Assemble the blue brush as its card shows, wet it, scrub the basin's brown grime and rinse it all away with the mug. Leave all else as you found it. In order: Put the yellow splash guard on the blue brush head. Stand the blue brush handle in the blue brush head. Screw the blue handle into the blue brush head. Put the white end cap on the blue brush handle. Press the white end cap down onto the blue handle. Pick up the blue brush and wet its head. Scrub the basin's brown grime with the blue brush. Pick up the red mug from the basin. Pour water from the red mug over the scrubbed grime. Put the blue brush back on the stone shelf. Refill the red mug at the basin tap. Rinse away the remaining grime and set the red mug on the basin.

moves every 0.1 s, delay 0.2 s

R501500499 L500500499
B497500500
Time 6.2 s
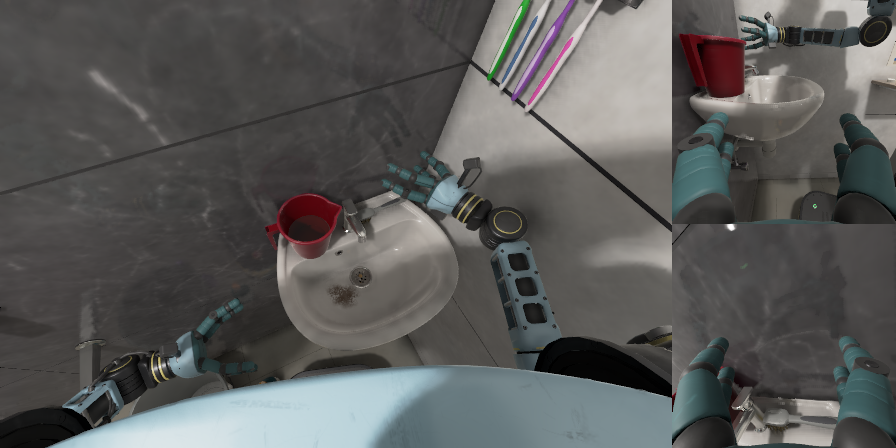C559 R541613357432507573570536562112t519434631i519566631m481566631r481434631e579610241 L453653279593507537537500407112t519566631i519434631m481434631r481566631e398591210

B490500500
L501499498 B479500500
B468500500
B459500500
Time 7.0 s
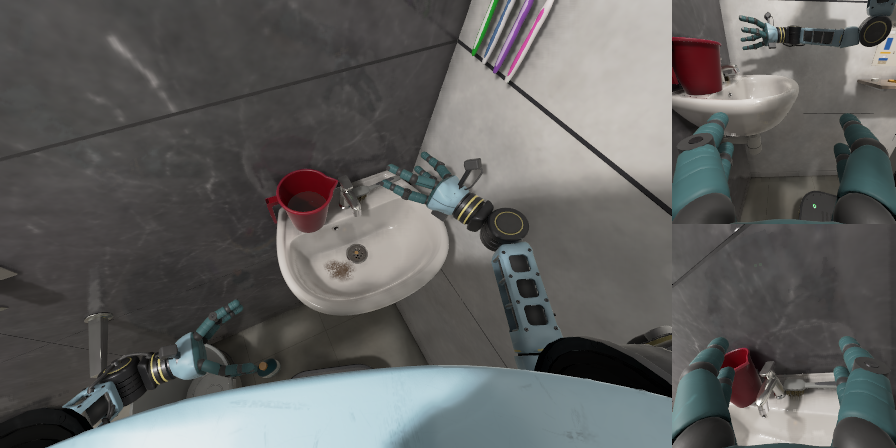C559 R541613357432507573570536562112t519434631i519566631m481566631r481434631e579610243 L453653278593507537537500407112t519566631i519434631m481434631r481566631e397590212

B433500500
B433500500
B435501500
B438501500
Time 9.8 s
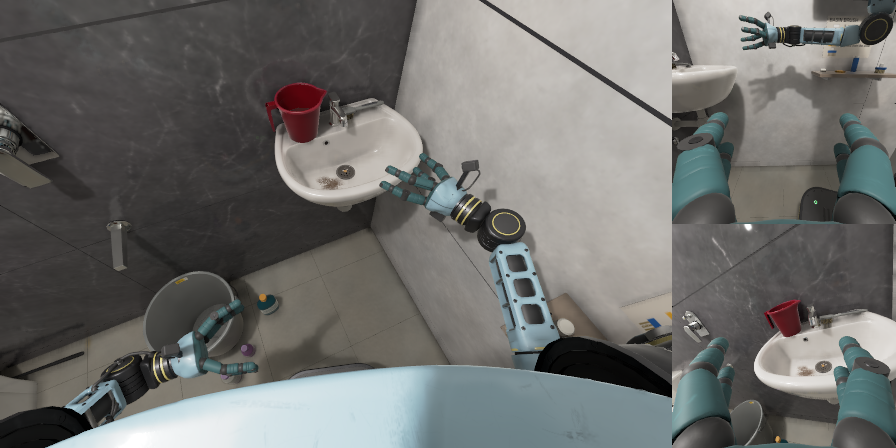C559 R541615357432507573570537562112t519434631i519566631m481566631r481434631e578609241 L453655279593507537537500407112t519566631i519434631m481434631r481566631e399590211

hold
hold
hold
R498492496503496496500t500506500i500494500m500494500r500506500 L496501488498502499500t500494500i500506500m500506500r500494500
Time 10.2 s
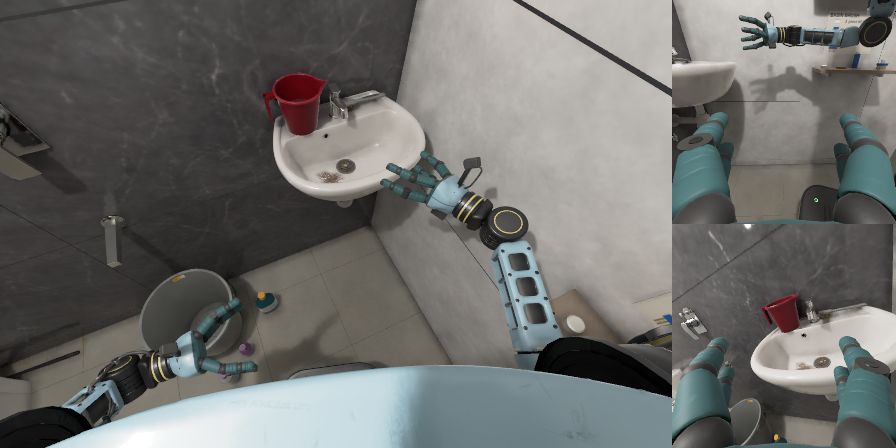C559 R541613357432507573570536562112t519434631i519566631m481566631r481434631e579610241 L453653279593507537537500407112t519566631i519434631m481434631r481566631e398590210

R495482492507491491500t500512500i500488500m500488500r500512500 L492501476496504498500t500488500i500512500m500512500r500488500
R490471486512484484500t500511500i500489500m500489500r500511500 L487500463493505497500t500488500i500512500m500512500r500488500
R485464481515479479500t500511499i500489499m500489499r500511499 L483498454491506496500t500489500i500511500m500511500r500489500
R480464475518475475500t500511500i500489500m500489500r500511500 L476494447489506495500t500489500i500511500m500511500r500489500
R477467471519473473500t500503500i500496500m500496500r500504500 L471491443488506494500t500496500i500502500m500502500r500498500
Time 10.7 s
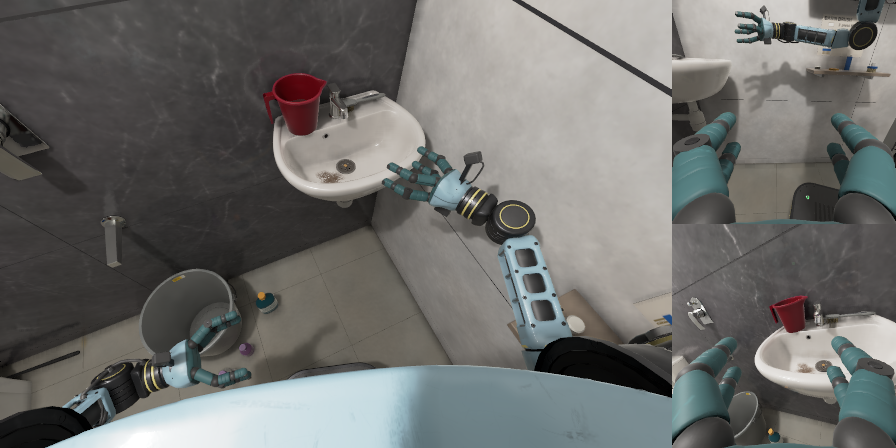C559 R539608355426509567567525570095t519445631i519556632m481556632r481444632e583609242 L451653272594507534534495406095t519555631i519444631m481444631r481556631e396588209

R474473469519471471500t500514500i500478500m500478500r500522500 L465486443487504494500t500492500i500514500m500514500r500486500
R472478468519471470500t500504500i500495500m500495500r500505500 L461482445487502494500t500496500i500504500m500504500r500496500
R472484468519471470500t500517498i500476497m500476497r500524497 L457478450488499495500i500503500m500503500r500497500e485466493
R472489468519471470500t500496500i500506499m500506499r500494499 L453474456489496496500t500491499i500512499m500512499r500488499e485464495
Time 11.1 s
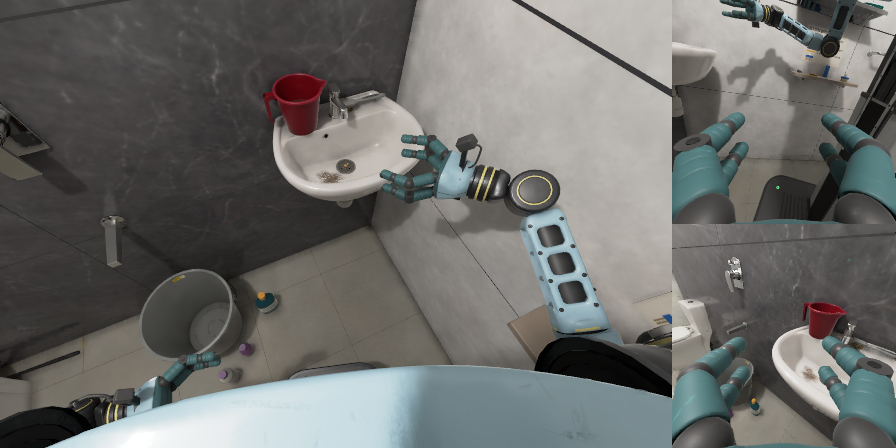C559 R531597345414523545544490589074t519455631i519545632m481545632r481455632e594604248 L441651253596505527528480406077t519546631i519453632m481453632r481547632e390579205

R472494468519471470500 L449471464492491499500t500481498i500528496m500528496r500472496e483459501
R471498469519470471500 L448470474496486502500t500502500i500498500m500498500r500502500e473455528
R470501471520470471500 L451476489503478507500e473462543
R469503474520470472500 L457488505508471513500e481474538
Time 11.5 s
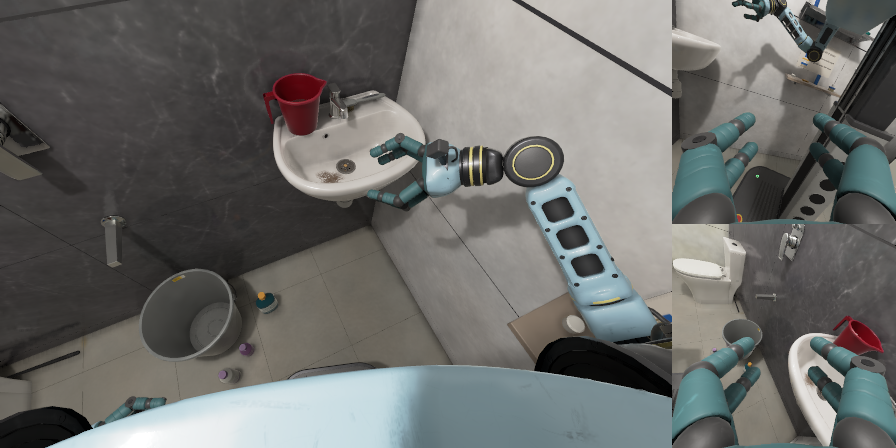C559 R521593334415547523503459591063t519459631i519538631m481538631r481462631e602597260 L425642237595506531531466411050t519534631i519468631m481468631r481532631e385566204

R468505476521469473500 L472504519513466517500e494493515
R467506475521469474500 L492517528515465517500e504510493
R467507475522469475500 L512527536516465515500e511524482
R467509475522469475500 L526531543514467512500e517534477
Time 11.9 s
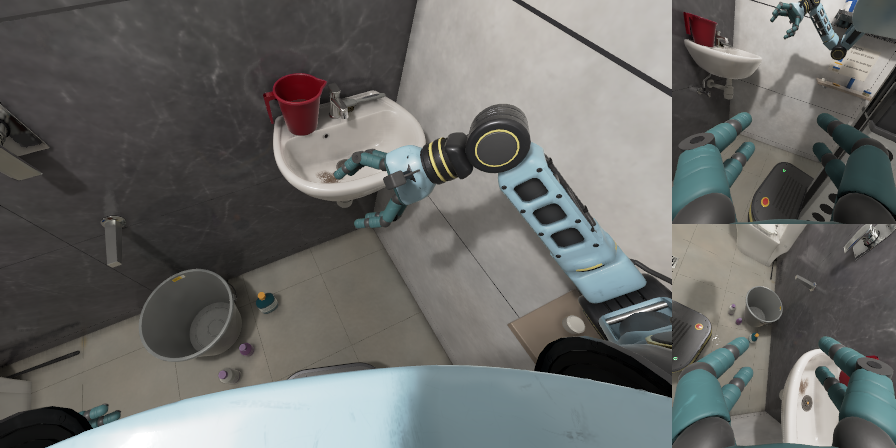C559 R510594324430570510456446572072t519456631i519544631m481544631r481456631e601592275 L410637237580513558560477423068t519542631i519458632m481458632r481542632e378555215

R469512477522469475500 L536530549511470508500e522539476
R470515479522470475500 L541526552508473505500e526541477
R474518481523470475500 L543519554506476502500
R477520482523471476500 L543513555505479500500
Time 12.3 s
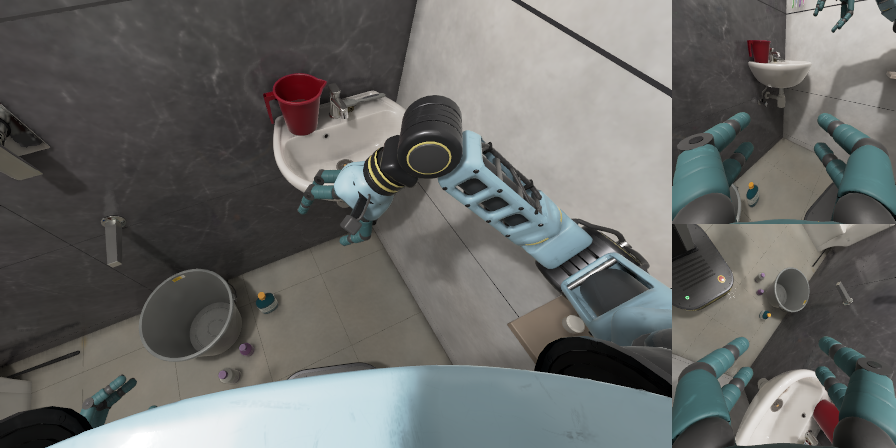C559 R498598316451587508419452534072t519456631i519544631m481544631r481456631e588588292 L415647253549510587587500451070t519543631i519457632m481457632r481543632e383566208

R483521485523472476500 L541506554504482498500
R488521488522475477500e470479522 L538501550503485497500e532533489
R493519492518480481500e478479518 L531498542502489497500e528527493
R498515496514485486500 L524496533502492497500
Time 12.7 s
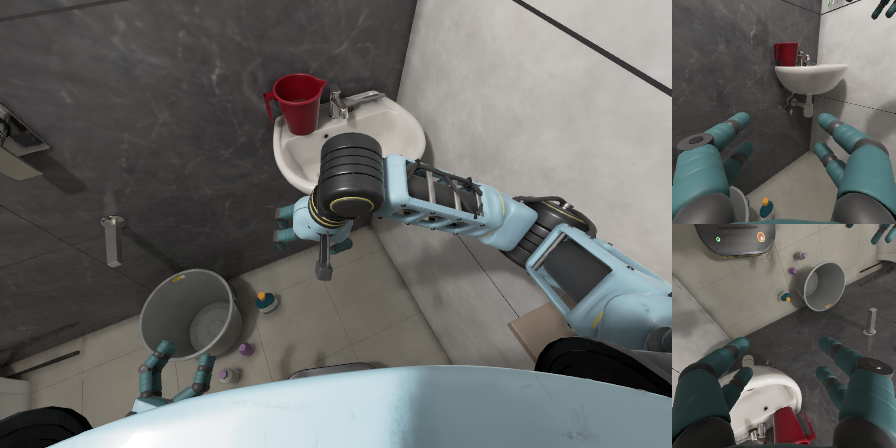C559 R490605310475594521403476491072t519456631i519544631m481544631r481456631e574584301 L429653272524503597597503476070t519543631i519457632m481457632r481543632e393580202

R500509498508491492500 L515496521
hold
hold
hold
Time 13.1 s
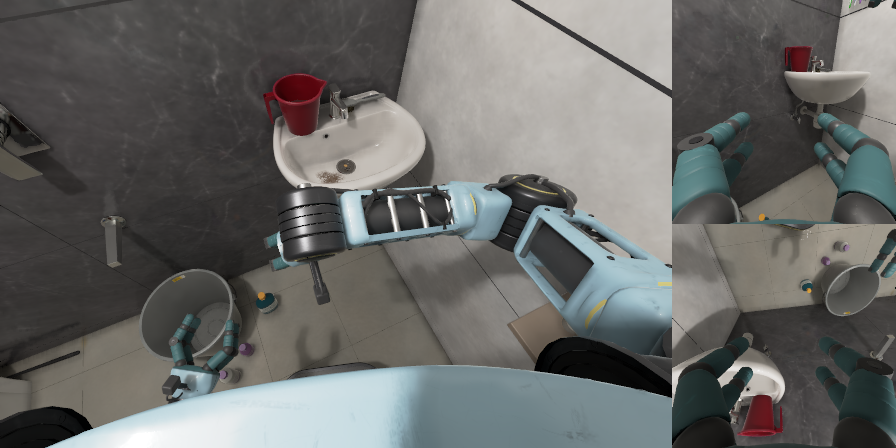C559 R488611309487593535405499469072t519456631i519544631m481544631r481456631e568578306 L438652284513500599599500487070t519543631i519457632m481457632r481543632e402588200

hold
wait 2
R502499498 L502500498
hold
hold
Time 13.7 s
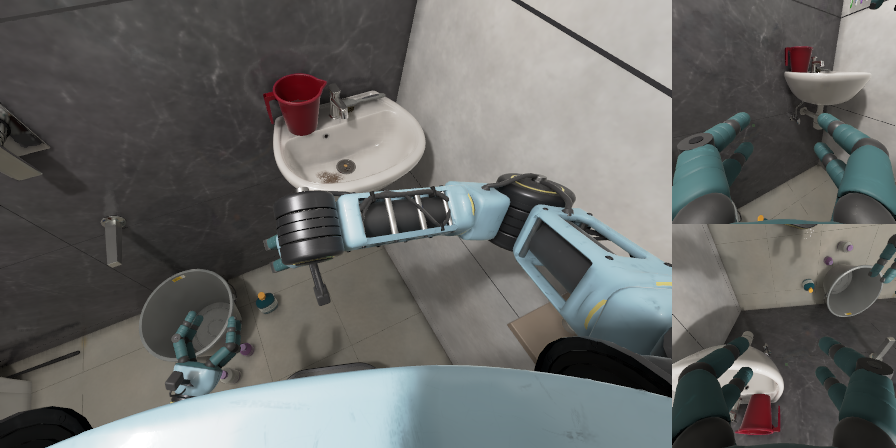C559 R488611309488593535405500468072t519456631i519544631m481544631r481456631e567578306 L438652285513500599599500487070t519543631i519457632m481457632r481543632e402588200

L501499499
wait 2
B500500498
B500499493
B499497485
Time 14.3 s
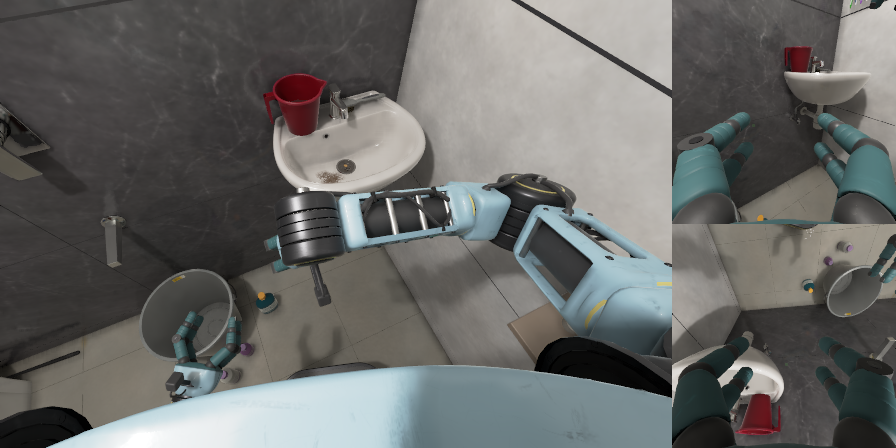C559 R488611309488593535405500468072t519456631i519544631m481544631r481456631e568578306 L438652285513500599599500487070t519543631i519457632m481457632r481543632e402588200

B498495477
B498494469
B498492462
B498491455
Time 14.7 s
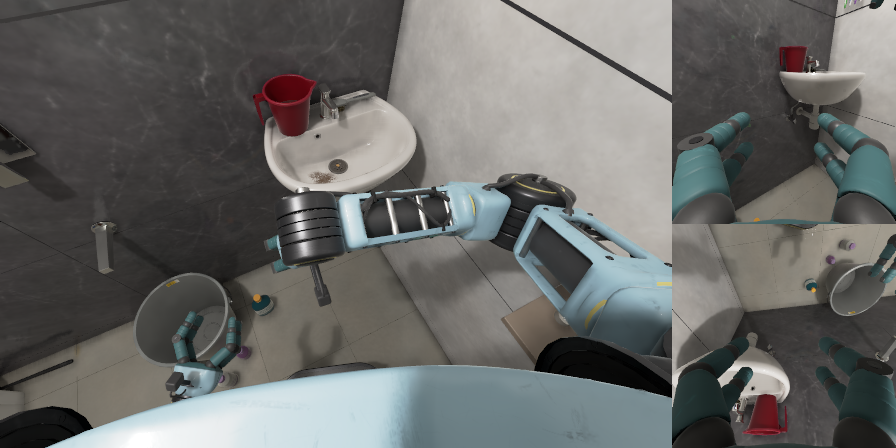C559 R489611309488593535405500468072t519456631i519544631m481544631r481456631e568578306 L439652285513500599599500487070t519543631i519457632m481457632r481543632e402588200

B497490448
B496489442
B496487437
B496486432
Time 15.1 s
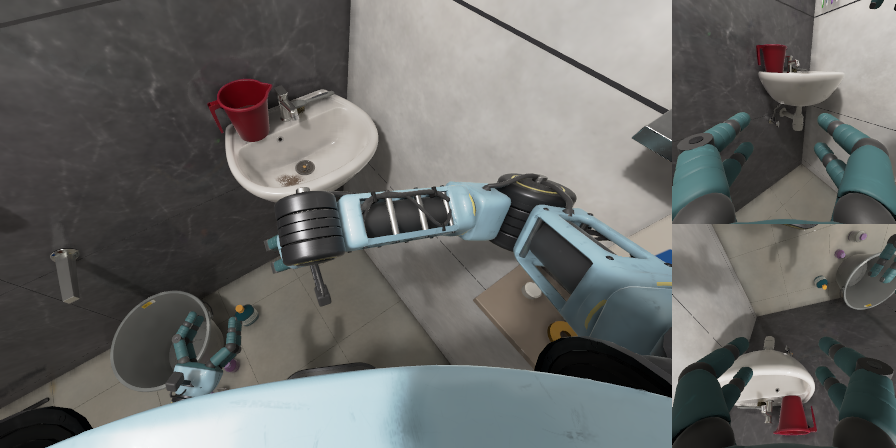C559 R488611309488593535405500468072t519456631i519544631m481544631r481456631e568578306 L438652285513500599599500487070t519543631i519457632m481457632r481543632e402588200

B495486427
B494485424
B495484421
B495484419
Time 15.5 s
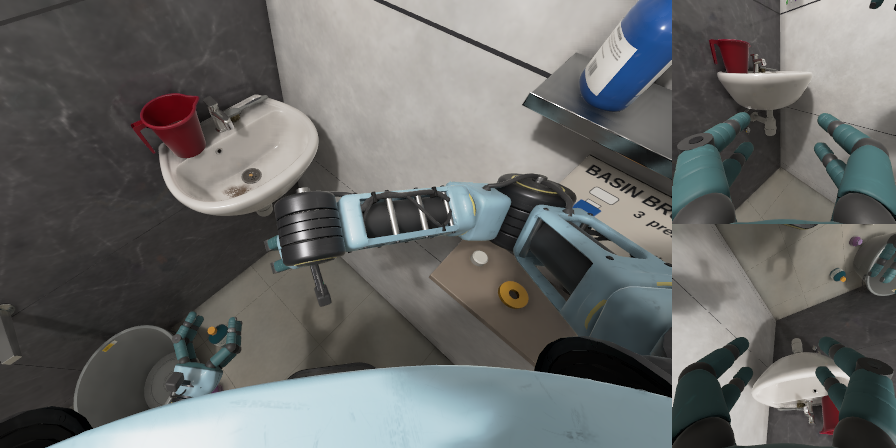C559 R488611309488593535405500468072t519456631i519544631m481544631r481456631e568578306 L438652285513500599599500487070t519543631i519457632m481457632r481543632e402588200

B494484417
B494484417
B494484417
B495484418
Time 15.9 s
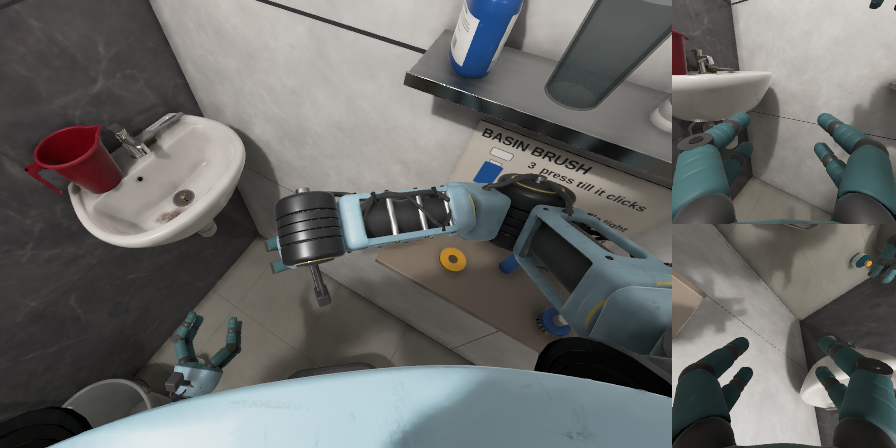C559 R488611309488593535405500468072t519456631i519544631m481544631r481456631e568578306 L438652285513500599599500487070t519543631i519457632m481457632r481543632e402588200

B495484420
B495485423
B495486426
B495486429
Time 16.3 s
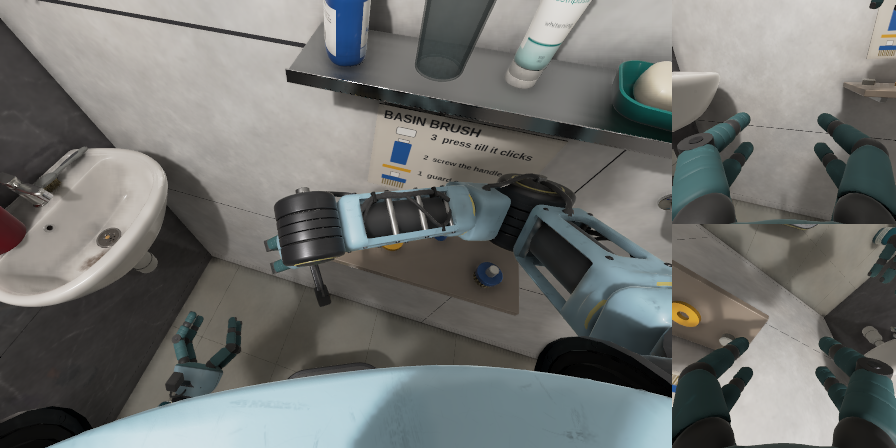C559 R488611309488593535405500468072t519456631i519544631m481544631r481456631e567578306 L438652285513500599599500487070t519543631i519457632m481457632r481543632e402588200

B495487434
B496488439
B497489445
B497490452
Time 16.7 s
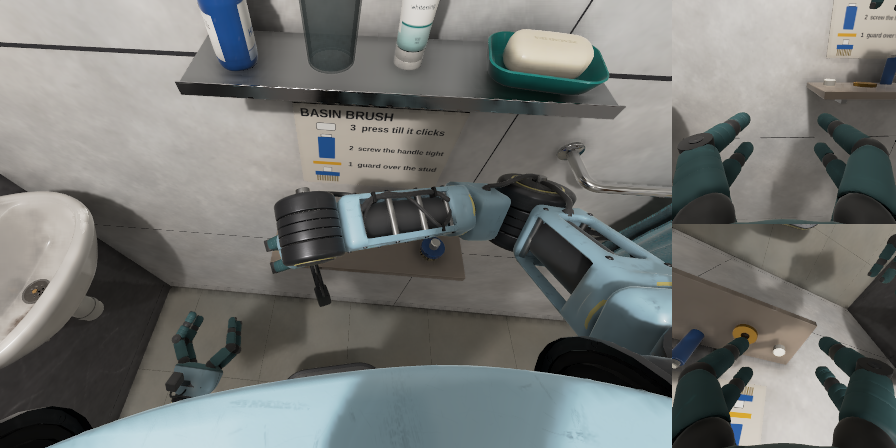C559 R488611309488593535405500468072t519456631i519544631m481544631r481456631e567578306 L438652285513500599599500487070t519543631i519457632m481457632r481543632e402588200

B497492459
B498494466
B499495473
B499496480
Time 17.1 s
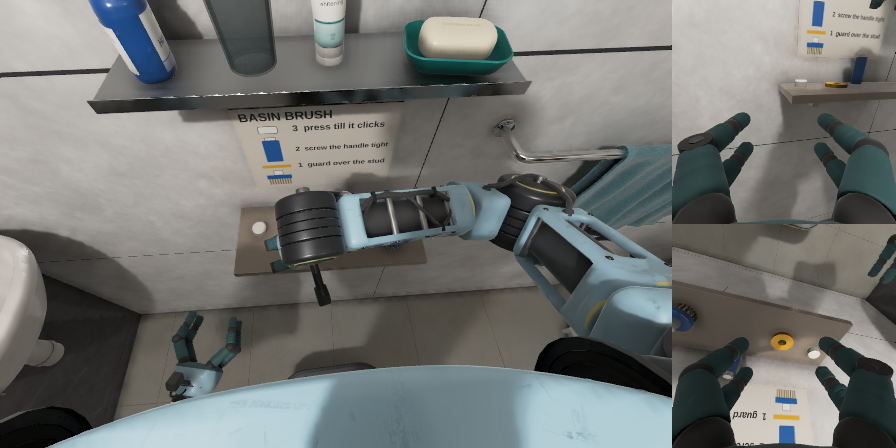C559 R488611309487593535405500468072t519456631i519544631m481544631r481456631e567578306 L438652285513500599599500487070t519543631i519457632m481457632r481543632e402588200

B499497488
hold
hold
hold
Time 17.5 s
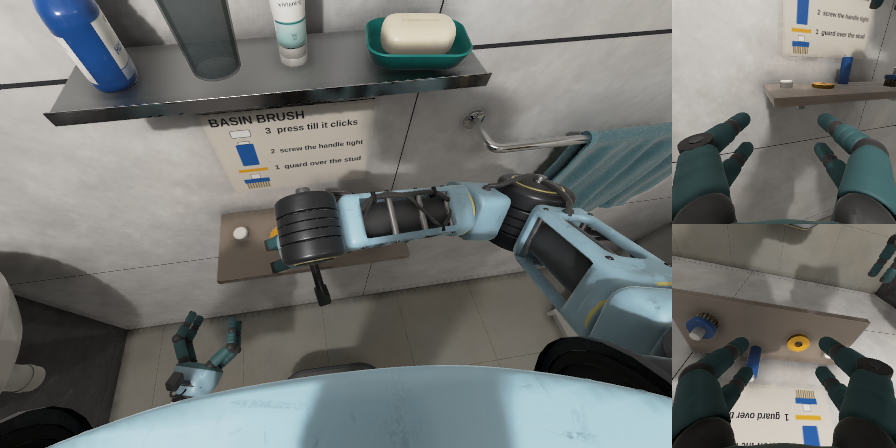C559 R488611309488593535405500468072t519456631i519544631m481544631r481456631e567578306 L438652285513500599599500487070t519543631i519457632m481457632r481543632e402588200

hold
hold
hold
R497505505500496500500
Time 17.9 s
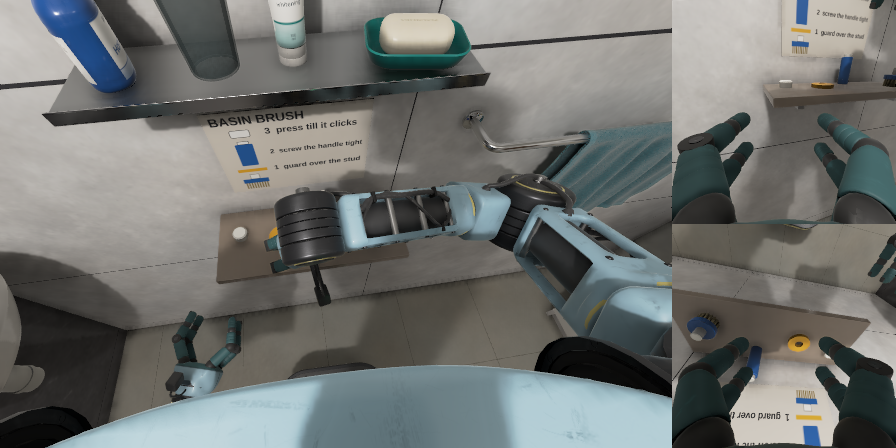C559 R488611309488593535405500468072t519456631i519544631m481544631r481456631e568578306 L438652285513500599599500487070t519543631i519457632m481457632r481543632e402588200

R491512513500492500500
R484520522499487500500
R479526529499483499500
R476529533499480499500
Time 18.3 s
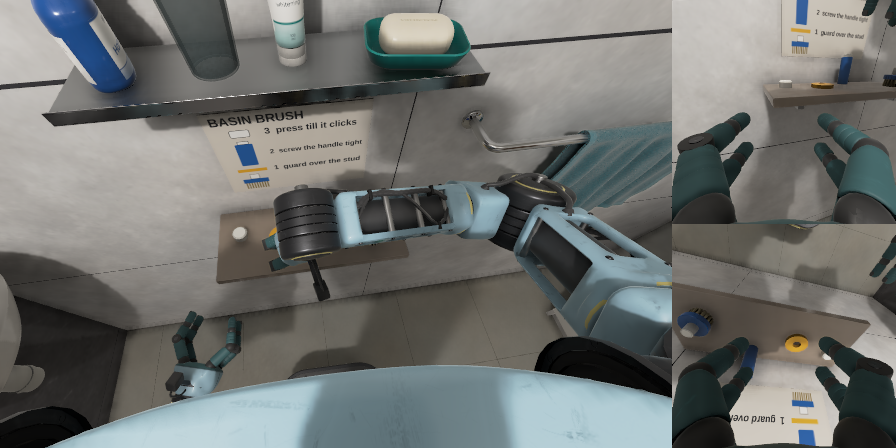C559 R486614312486593534407500462072t519456631i519544631m481544631r481456631e568578306 L438652285513500599599500487070t519543631i519457632m481457632r481543632e402588200

R475531535500479500500
R475531535500479500500
R475530534500480500500
R479525529500483500500
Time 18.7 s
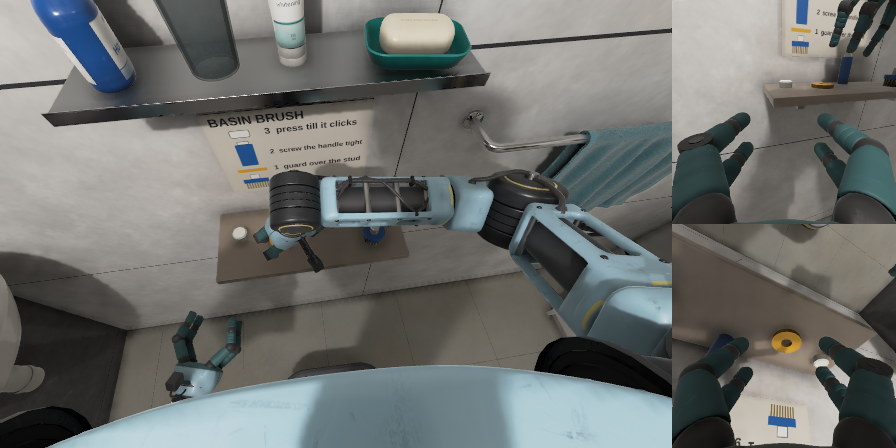C559 R477624323480594529419500442072t519456631i519544631m481544631r481456631e565578307 L438652285513500599599500487070t519543631i519457632m481457632r481543632e402588200

R484520523500486501500
R491512513
R496505506500496501500
hold
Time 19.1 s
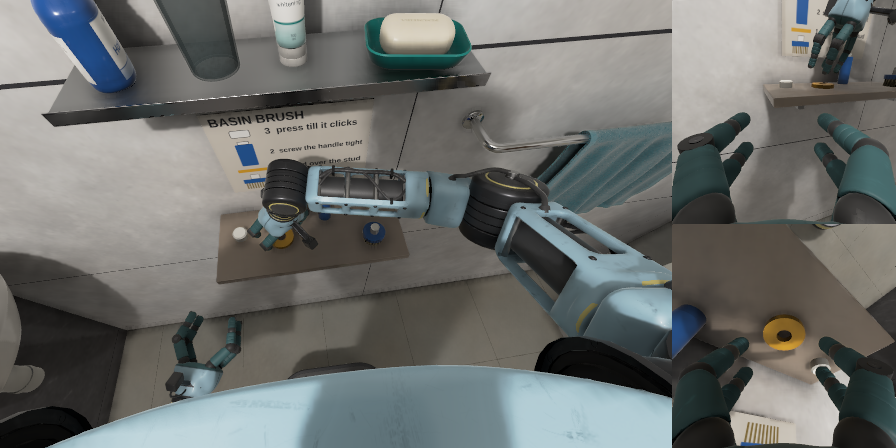C559 R470633333476594523432500427072t519456631i519544631m481544631r481456631e559577307 L438652285513500599599500487070t519543631i519457632m481457632r481543632e402588200

hold
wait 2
R501501500
R500503500
R499505500
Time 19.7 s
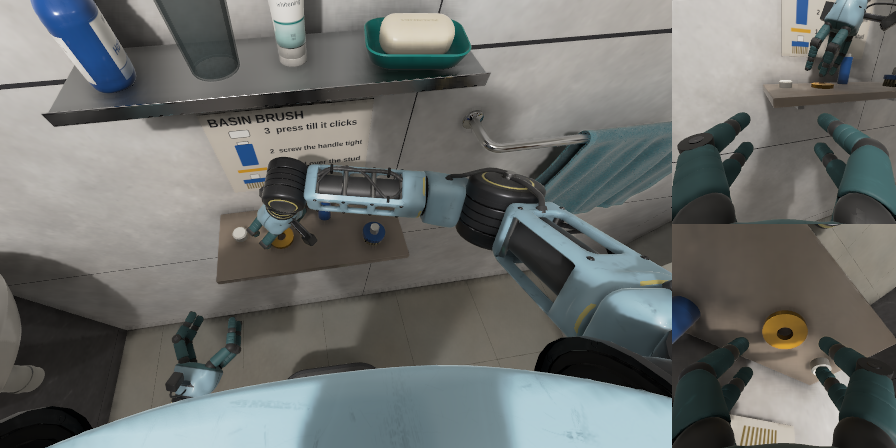C559 R469634334475594523433500426072t519456631i519544631m481544631r481456631e558577307 L438652285513500599599500487070t519543631i519457632m481457632r481543632e402588200

R498506500
R498506501
R499505501
R499505500
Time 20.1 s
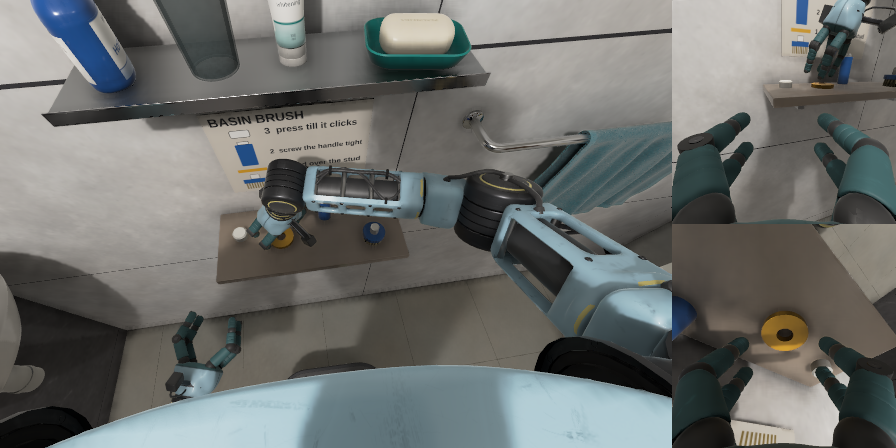C559 R469636334475594523433500426072t519456631i519544631m481544631r481456631e557578306 L438652285513500599599500487070t519543631i519457632m481457632r481543632e402588200

R499505500
R499506500
R499505501501499500500
R499504500
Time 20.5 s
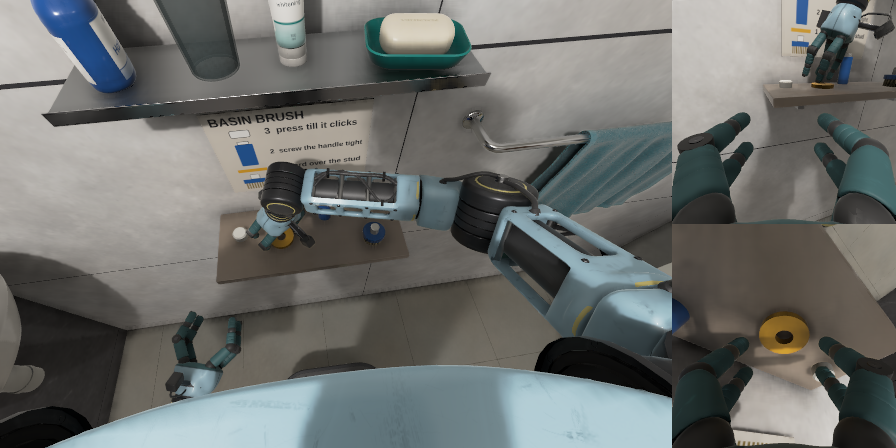C559 R468638335475594523433500426072t519456631i519544631m481544631r481456631e556579306 L438652285513500599599500487070t519543631i519457632m481457632r481543632e402588200

R500503500
R501503499
R501503499
R501502499
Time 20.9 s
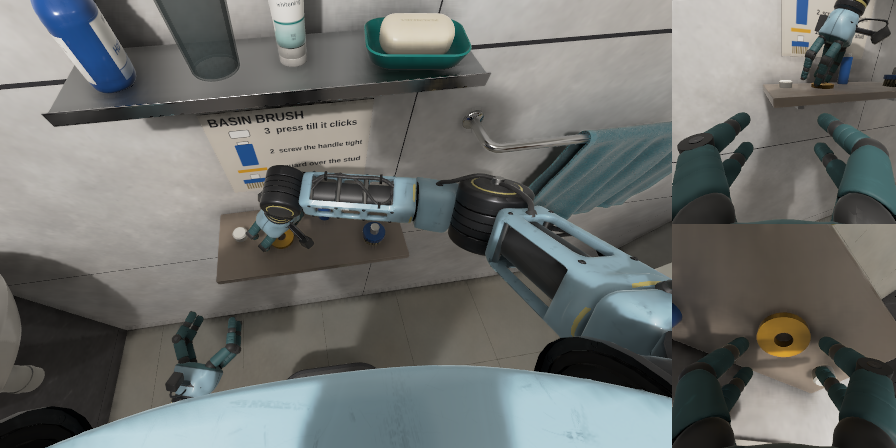C559 R467639335475594523434500425072t519456631i519544631m481544631r481456631e556579306 L438652285513500599599500487070t519543631i519457632m481457632r481543632e402588200

R501502499
R501502499
R501503499
R501499499
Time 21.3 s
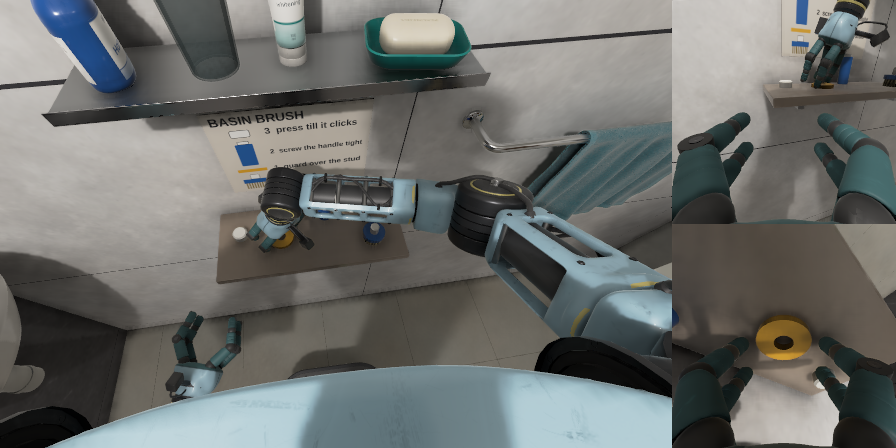C559 R467641335475594523434501425072t519456631i519544631m481544631r481456631e555580305 L438652285513500599599500487070t519543631i519457632m481457632r481543632e402588200

hold
hold
hold
hold
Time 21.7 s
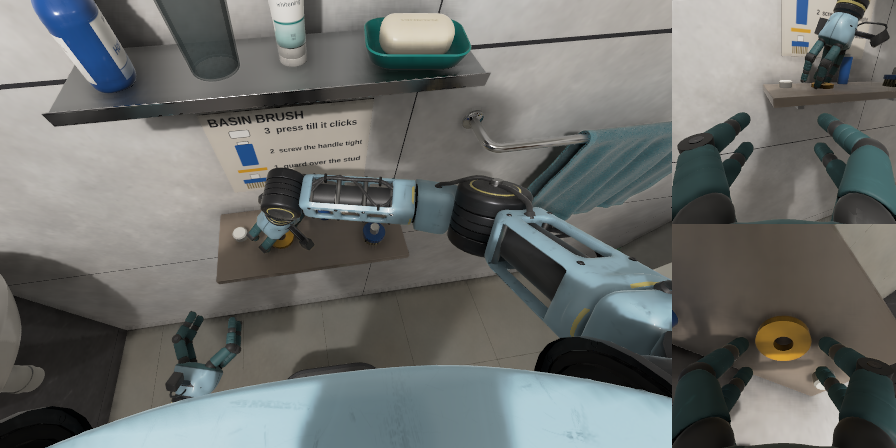C559 R467641335475594523434500425072t519456631i519544631m481544631r481456631e555580305 L438652285513500599599500487070t519543631i519457632m481457632r481543632e402588200

hold
Rt500502500i500497500m500497500r500503500
Rt500504500i500494500m500494500r500506500
Rt500504500
Rt500505500i500495500m500495500r500505500
Rt500505500i500495500m500495500r500505500
Rt500505500i500495500m500495500r500505500
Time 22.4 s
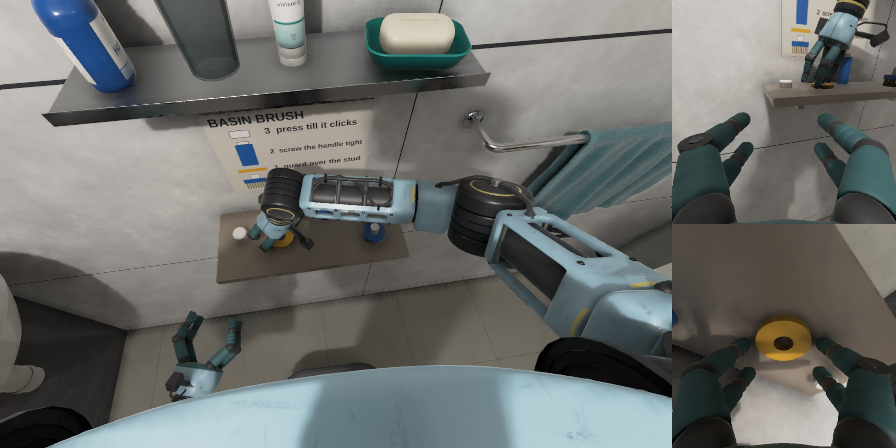C559 R467641335475594523434501425065t519459631i519540631m481540631r481460631e555580305 L438652285513500599599500487070t519543631i519457632m481457632r481543632e402588200

Rt500505500i500495500m500495500r500505500
Rt500505500i500495500m500495500r500505500
Rt500500499i500500501m500495500r500505500
Rm500495500r500505500
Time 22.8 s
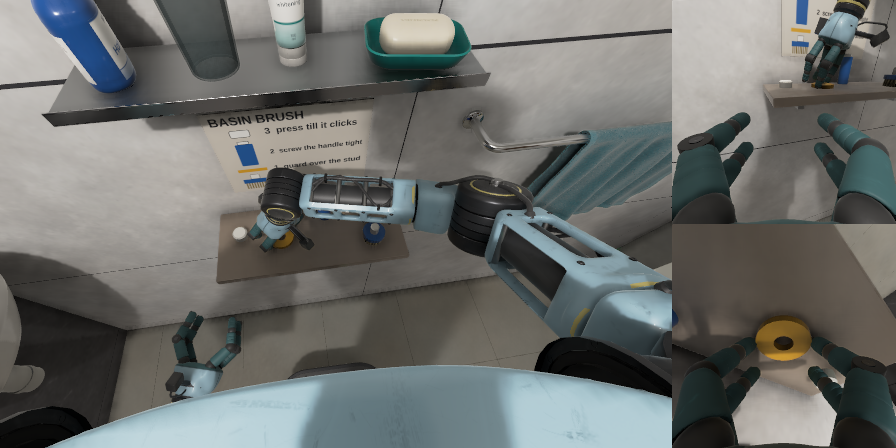C559 R467641335475594523434501425055t519464631i519536631m481535631r481465631e555580305 L438652285513500599599500487070t519543631i519457632m481457632r481543632e402588200

Rm500495500r500505500
Rm500495500r500505500
Ri500500499m500495500r500505500
Rm500495500r500505500
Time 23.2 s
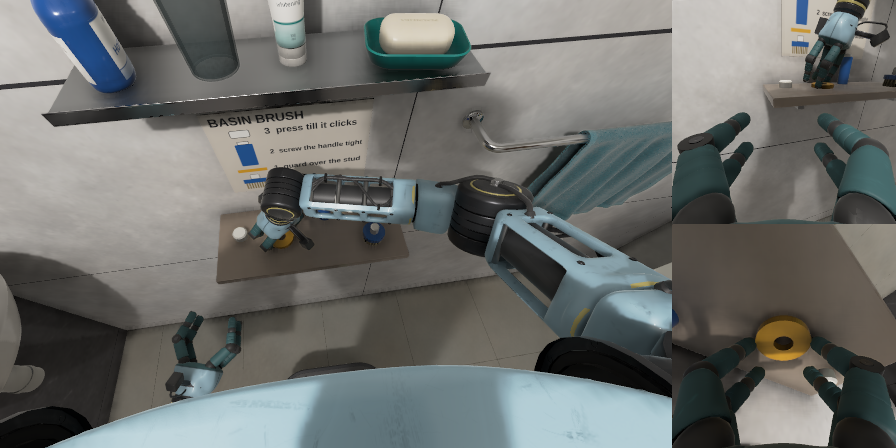C559 R467641335474594523434500425055t519464630i519535632m481529631r481471631e555580305 L438652285513500599599500487070t519543631i519457632m481457632r481543632e402588200

Rt500500501m500495500r500505500
Rm500495500r500505500
Rm500495500r500505500
Rm500495500r500505500
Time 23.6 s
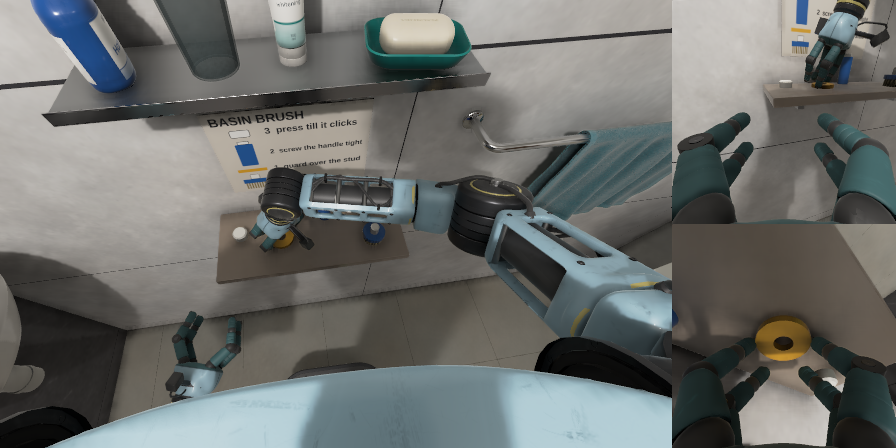C559 R467641335475594523434500425056t519464631i519535631m481523631r481477631e555580305 L438652285513500599599500487070t519543631i519457632m481457632r481543632e402588200

Rm500495500r500505500
Rm500495500r500505500
Rm500495500r500505500
Rm500495500r500505500
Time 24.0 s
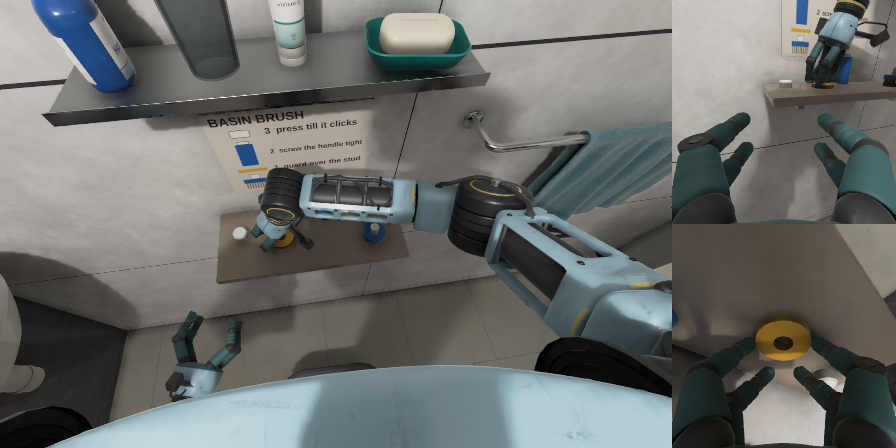C559 R467641335475594523434501425056t519463631i519536631m481518631r481482631e555580305 L438652285513500599599500487070t519543631i519457632m481457632r481543632e402588200

Rm500495500r500505500
Rm500495500r500505500
Rm500495500r500505500
Rm500495500r500505500
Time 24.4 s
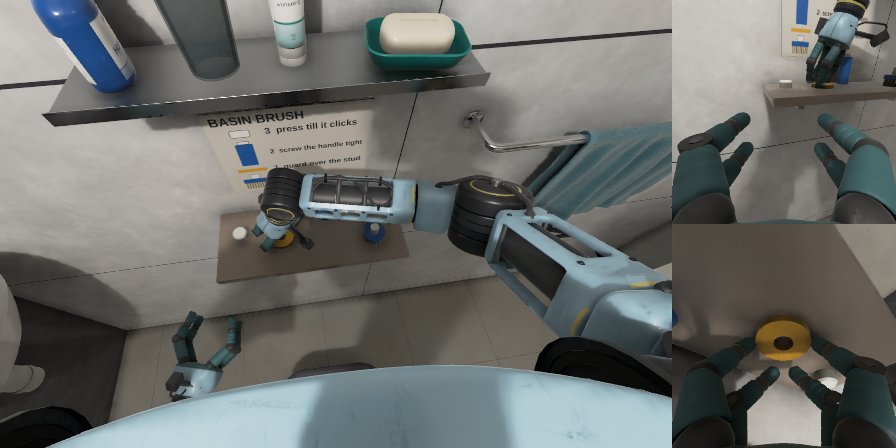C559 R467641335475594523434501425056t519463631i519536631m481512631r481488631e555580305 L438652285513500599599500487070t519543631i519457632m481457632r481543632e402588200

Rm500495500r500505500
Rt500504499i500495500m500496498r500504498
Rt500508499i500489499m500492496r500508496
Rt500506499i500491499m500493496r500507496
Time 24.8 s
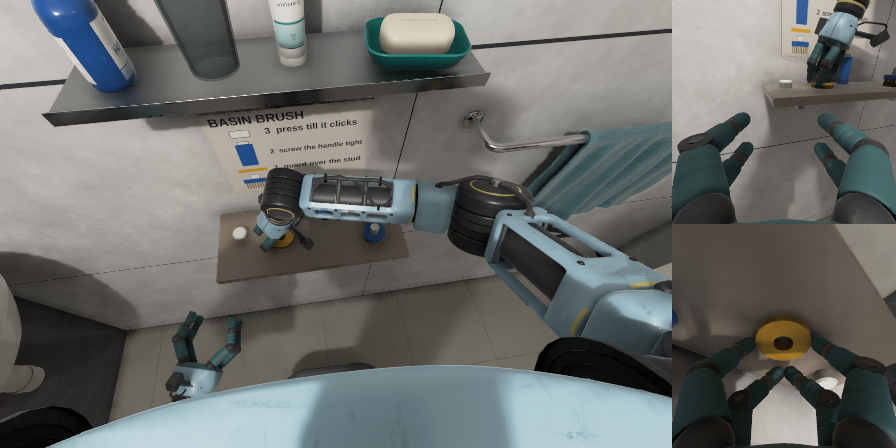C559 R467641335475594523434501425054t519465631i519535631m481507631r481493631e555580305 L438652285513500599599500487070t519543631i519457632m481457632r481543632e402588200

Rt500506499i500490499m500493497r500507497
hold
Rm500493497r500507497
Ri500489499m500492497r500508497
hold
Rt500506499m500492496r500508496
Rt500507500m500491496r500509496
R503493498i500488499
R505483495500501500500i500488498
R513470489500502500500i500487498m500490495r500510495
R522461484500504500500t500508499
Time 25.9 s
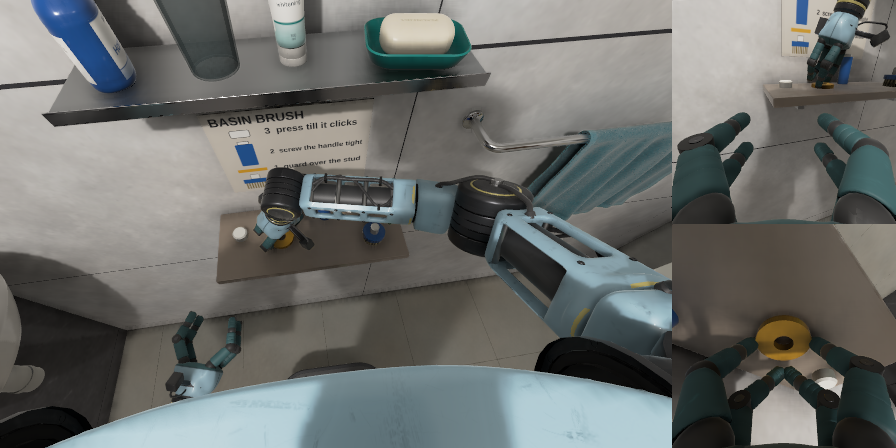C559 R467640335475594523434500425052t519466631i519534631m481506631r481494631e556580305 L438652285513500599599500487070t519543631i519457632m481457632r481543632e402588200

R536459482500507500500t500510498i500485497m500488494r500512494
R548461483500510500500t500511498i500483497m500487493r500513493
R559471488500513500500t500511498i500482496m500485492r500515492
R565482493499515500500i500481496
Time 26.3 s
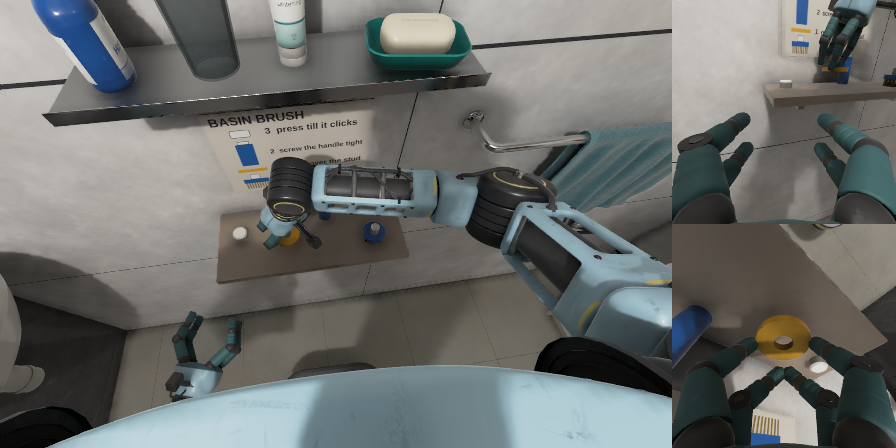C559 R474628330475594524430500428051t519466631i519534631m481506630r481494630e564577307 L438652285513500599599500487070t519543631i519457632m481457632r481543632e402588200

R569493498499517499500
R571499502499518499500
R569505508500517499500
R564509515500515499500
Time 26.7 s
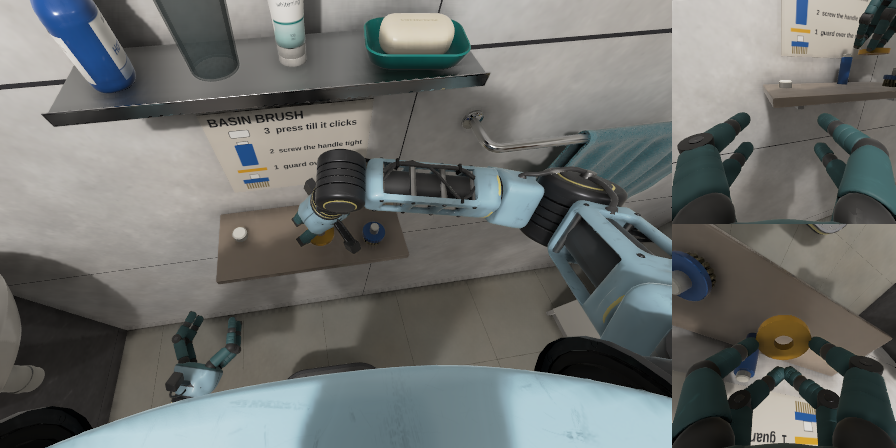C559 R495621328479594528419500441051t519466631i519533631m481505630r481495630e582575304 L438652285513500599599500487070t519543631i519457632m481457632r481543632e402588200

R552512519500512499500
R538513520500509499500
R523510514
R511505507
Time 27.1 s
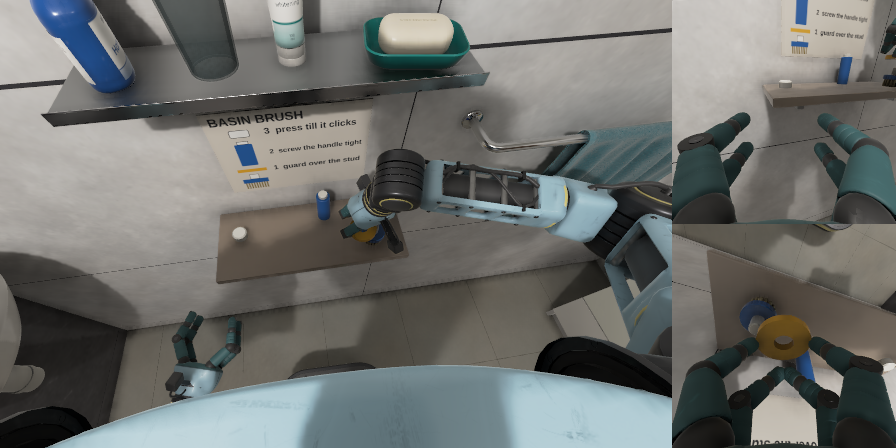C559 R517623332485594531410500457051t519466631i519533631m481505630r481495630e599572296 L438652285513500599599500487070t519543631i519457632m481457632r481543632e401588200

R503501502500501500500
hold
hold
hold
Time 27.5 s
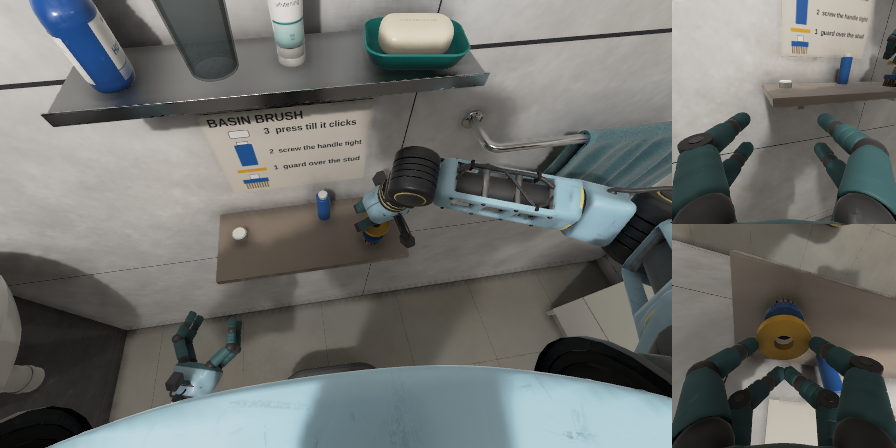C559 R523626336487594532408500461051t519466631i519533631m481505630r481495630e602571294 L438652285513500599599500487070t519543631i519457632m481457632r481543632e402588200

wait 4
R499500499
R499501499
R499503500500500501500
R500503500
R500504499
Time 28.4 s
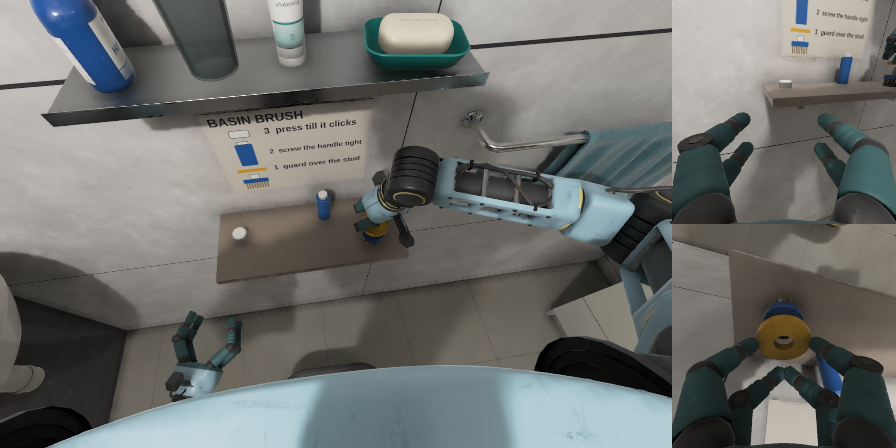C559 R522626336487594532408500461051t519466631i519533631m481505630r481495630e602572294 L438652285513500599599500487070t519543631i519457632m481457632r481543632e402588200

R500504499
R500504499
R500505499
R501506499
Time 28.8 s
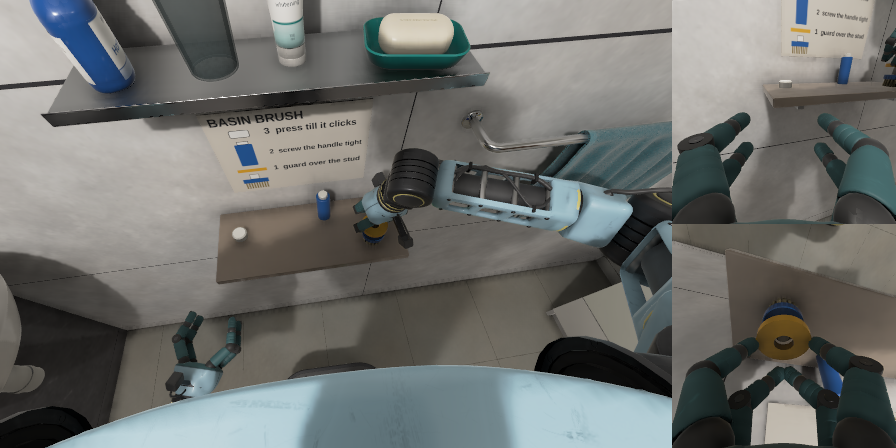C559 R522628336486594532408499461051t519466631i519533631m481505630r481495630e602572294 L438652285513500599599500487070t519543631i519457632m481457632r481543632e402588200

R501506499
R501506499
R500506499501500500500
R500506499
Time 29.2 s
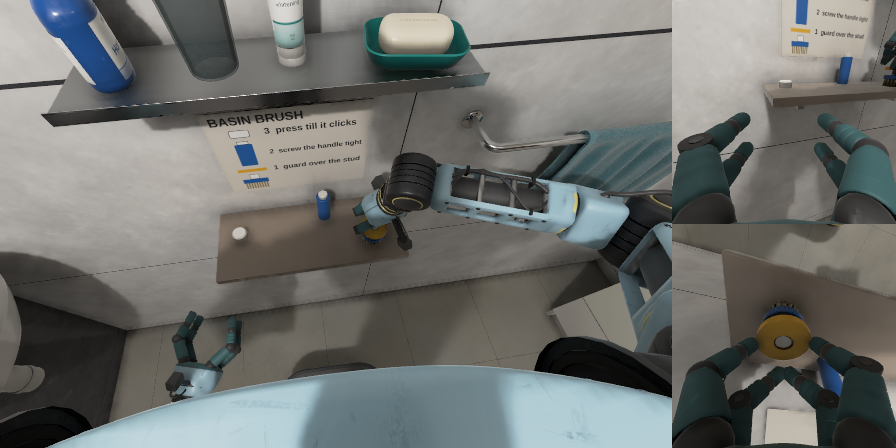C559 R522630336486594531408499461051t519466631i519533631m481505630r481495630e602573293 L438652285513500599599500487070t519543631i519457632m481457632r481543632e402588200

R500504499
R500503498
hold
hold
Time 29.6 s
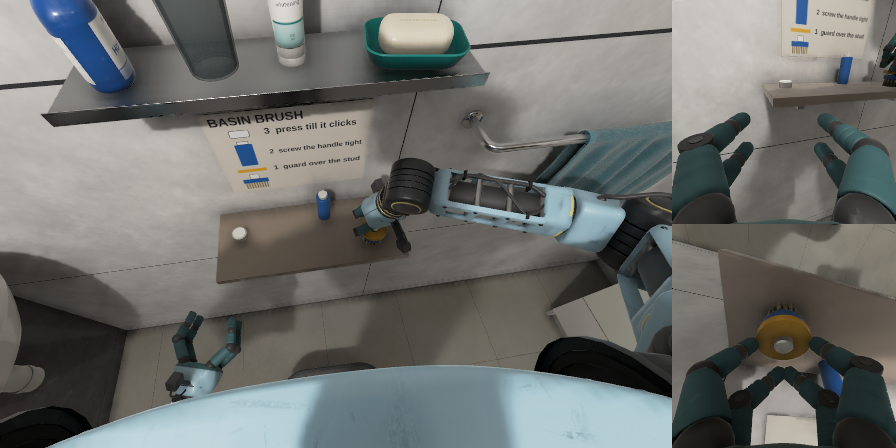C559 R522632336486594532408500461051t519466631i519533631m481505630r481495630e602574293 L438652285513500599599500487070t519543631i519457632m481457632r481543632e402588200

hold
Rt500507499i500488497m500490495r500510495
Rt500502500i500497500m500498499r500502499
Rt500499500i500502500m500502500r500498500
Rt500496500i500503500m500503500r500497500
Rt500494500i500506500m500509500r500491500
Rt500484500i500515500m500529501r500471501
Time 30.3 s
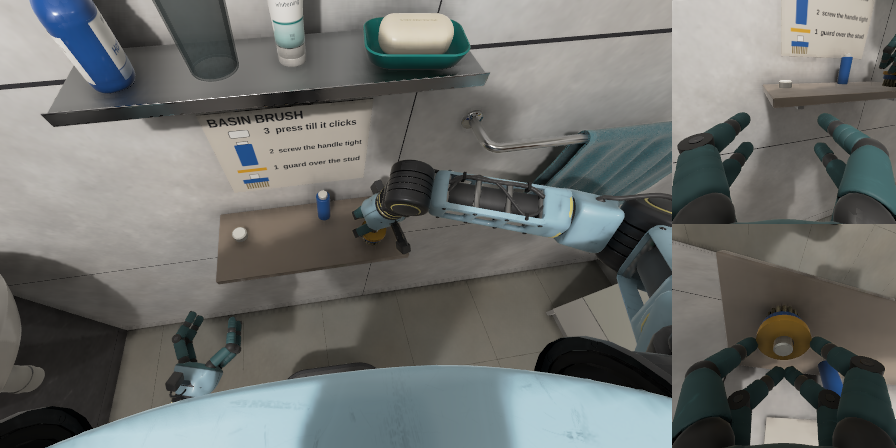C559 R522632336486594532408500461054t519465631i519535631m481507631r481493631e601574293 L438652285513500599599500487070t519543631i519457632m481457632r481543632e402588200

Rt500490500i500510500m500531500r500469500
Rt500498500i500503500m500524500r500476500
Rt500506500i500495500m500512499r500488499
Rt500506500
